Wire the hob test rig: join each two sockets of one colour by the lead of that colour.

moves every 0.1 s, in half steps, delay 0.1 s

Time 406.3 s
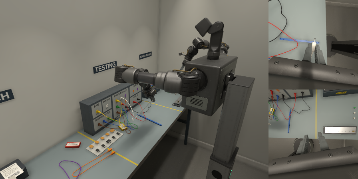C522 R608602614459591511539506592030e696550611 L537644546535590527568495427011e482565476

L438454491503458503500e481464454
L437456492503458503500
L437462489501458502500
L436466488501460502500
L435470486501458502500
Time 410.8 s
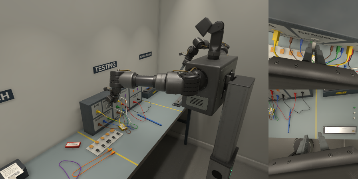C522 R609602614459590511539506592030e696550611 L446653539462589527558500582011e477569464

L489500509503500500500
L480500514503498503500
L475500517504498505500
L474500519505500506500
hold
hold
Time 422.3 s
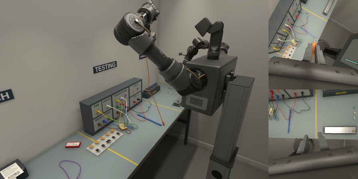C522 R608602614459591511539506592030e696550611 L524539513516589543595499468011e498500425

L524488596500458503500
L523494595500460503500
L522496588501464502500
L521498570501470502500
L516498549501480502500
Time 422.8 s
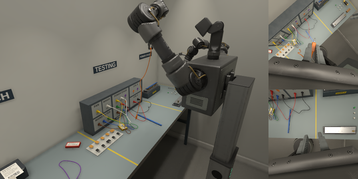C522 R608602614459591511539506592030e696550611 L530536537499590544600500502011e511491448

L508498522501490502500
hold
L497500497
hold
hold
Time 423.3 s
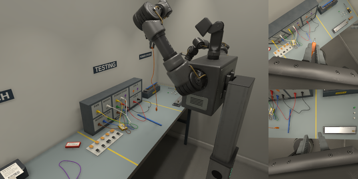C522 R608602614459591511539506592030e696550611 L532536543494589544599501512011e516489455

hold
hold
L503500500
hold
hold
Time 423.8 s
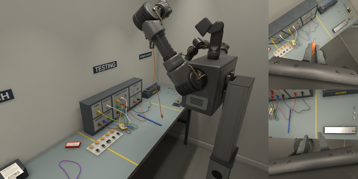C522 R609602614459591511539506592030e696550611 L532536544494589544599501512011e516489455

hold
hold
hold
hold
hold
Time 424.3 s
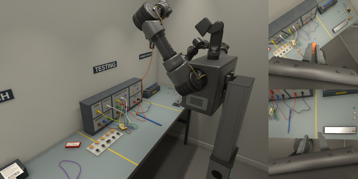C522 R608602614459591511539506592030e696550611 L532536544494589544599501512011e516489455

hold
hold
hold
B500500499
B500500491
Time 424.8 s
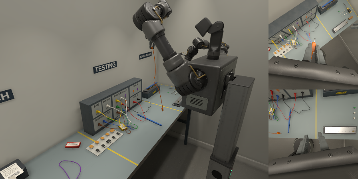C522 R608602614459591511539506592030e696550611 L532536544494589544599501512011e516489455

B500500475
R503500500 L501498502 B500500457
L505498503 B500500443
R510500502 B500500435
L507500502 B500500430
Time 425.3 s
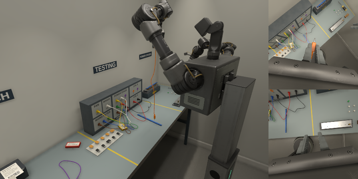C522 R624602615461591515548506587030e711550602 L540536553499589545600501501011e515489467

B500500433
B500500440
B500500452
B500500467
R494500499 B500500485
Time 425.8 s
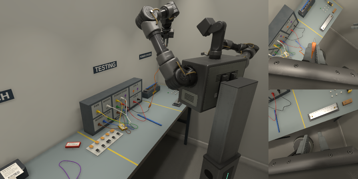C522 R659602611465590524567507574030e740550578 L563536570509590544598501478011e518489492

R493500501 L494500499
hold
hold
hold
hold
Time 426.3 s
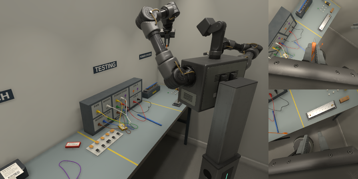C522 R661602610465591525569506572030e742550576 L565536571510589544597501476011e519489494

hold
hold
hold
hold
hold
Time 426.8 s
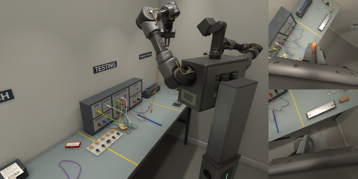C522 R662602610465591525569506572030e742550576 L566536571510589544597501476011e519489494

hold
hold
hold
hold
hold
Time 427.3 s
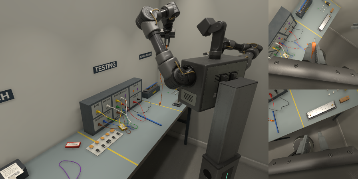C522 R661602610465591525569506572030e742550576 L565536571510589544597501476011e519489494

hold
hold
hold
hold
hold
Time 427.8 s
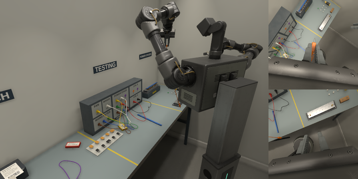C522 R661602610465591525569506572030e742550576 L565536571510589544597501476011e519489494

hold
hold
hold
hold
hold
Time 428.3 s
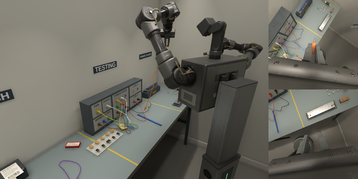C522 R661602610465591525569506572030e742550576 L565536571510589544597501476011e519489494

L511502514500496497500e517494505
L526506533500490497500e535490515
L544510557501482494500e559494537
L556514575502476493500e571506556
L562520592502468490500e581516568
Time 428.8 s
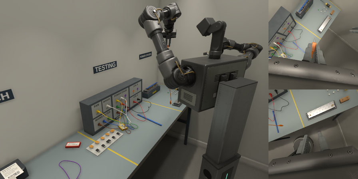C522 R661601609466591525569506572030e742549576 L569537577509589544598499482011e525488497

L552522599504464489500
L533522594504460489500
L511526586504460489500
L496540581501460486500
L489558578499464486500
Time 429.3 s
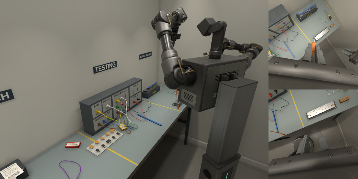C522 R662602610465591525569506572030e742550576 L580543599503588548599490512011e545494514

L489580566494474487500
L492592548490484488500
L496580524490492490500
L496560508489496493500
L497542497493500495500
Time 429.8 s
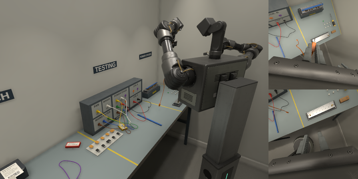C522 R661602610465591525569506572030e742550576 L579561614503590543593481533011e549507528

L498532494493502495500
L495528494495502497500
L493530495493502495500
L491538492492502494500
L487546490491502492500
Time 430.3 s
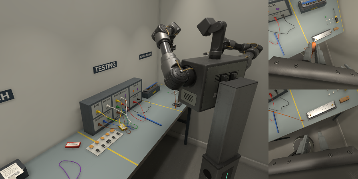C522 R661602610465590525569506572030e742550576 L578570613507592538592480533011e545512531

L478566479487502490500
L466582468486504486500e424542508
L454592460483504483500
L445596455485504481500
L441596450489502483500
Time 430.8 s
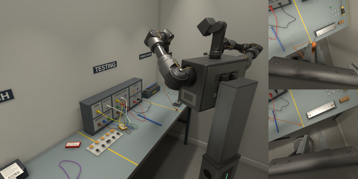C522 R662602610465590525569507572030e742550576 L572587607517595527591474533011e530522533

L440594448491502486500
L440590448494500489500e405560472
L440592451498498494500e415556468
L436594456500494500500
L432596467504492505500
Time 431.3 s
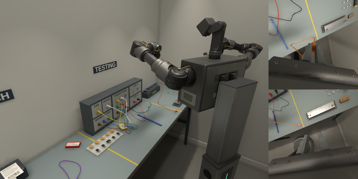C522 R661602610465591525569506572030e742550576 L557611595527594521588467535011e505538528

L424594489507486512500
L419590512511480520500
L422580535510476525500e504534512
L429568550511472530500e519540523
L440550556511470530500e533546535
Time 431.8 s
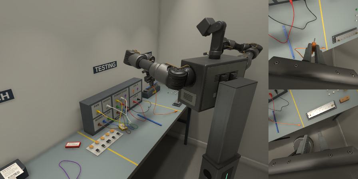C522 R661601610466591525569506572030e742550576 L538634594513595529586474544011e496551525

L448536553509468526500e535550533
L454524542506470523500e541536534
L461516532503468523500e546532535
L466510522502468522500e544542532
L473506517501470520500e540554527
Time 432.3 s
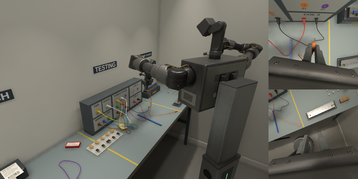C522 R661602610466591525569506572030e742550576 L525643605484593534576489564011e505561533

L470510514500470518500e543558524
L467514517500472518500e547552523
L461526522500480513500
L456538525499488508500
L459540526
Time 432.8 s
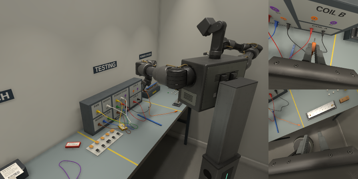C522 R661601610465590525569506572030e742549576 L517647610463589528559499580011e515573539

L469532522501498502500
L483518514
L494506505
hold
hold
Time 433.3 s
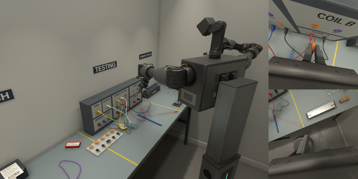C522 R661602610465591525569506572030e742549576 L510654614461588527557500582011e519577540

hold
hold
hold
L499500498
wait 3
L488500504
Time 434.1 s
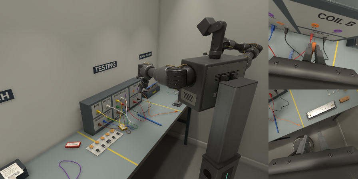C522 R661602610465591525569506572030e742549576 L510654614461588527557500582011e519577540

L475500507
L466498512
L466498512
L472498513500502500500
L480498511
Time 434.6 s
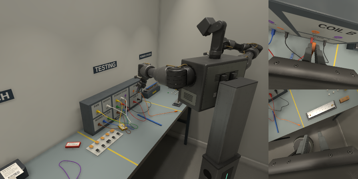C522 R661602610465591525569506572030e742549576 L505653616461588527557500582011e519577540

L488498510
L489500509
L489500509
L488500507
L488500507
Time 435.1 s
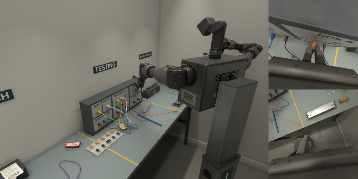C522 R662602610465590525569506572030e742549576 L501653618462588527558501582011e522577541

hold
hold
hold
hold
hold
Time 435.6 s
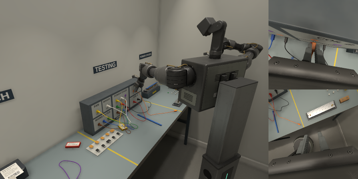C522 R661602610465590525569506572030e742549576 L500653619462588527558501581011e523577541

hold
L489502509501500502500
L483502514503500503500
L478502518504500505500
L474502521505500506500
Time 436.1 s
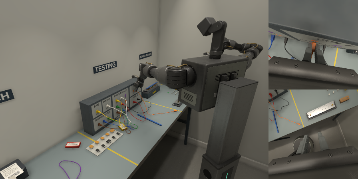C522 R662601609465590525569506572030e742549576 L499653619461588527558501581011e525577542

L477502519
L480500516505500503500
L488502510503500500500
L495502504502500499500
L501502502
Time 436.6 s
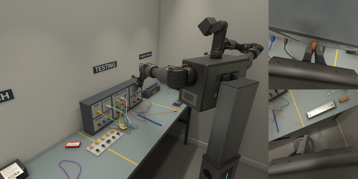C522 R662601609465590525569506572030e742549576 L499653620461588527558501582011e527578543

L504500499
hold
L502500499
L495500504
L489502509501500502500
